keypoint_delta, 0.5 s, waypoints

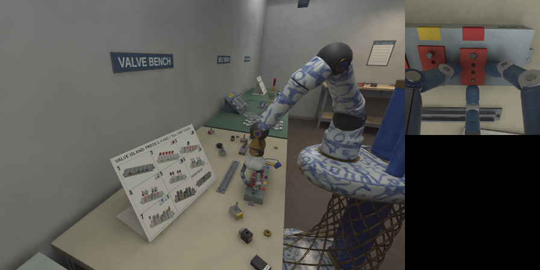R 227 518 695, 0 100 0, -79 0 -61, 30, tips 0 -24 146, 21 13 147, -18 11 145. Base. Camera 565, 0 38 92, 100 -1 0

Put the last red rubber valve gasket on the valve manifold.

R500500500504500503496500497t500499500i501500500m498501500
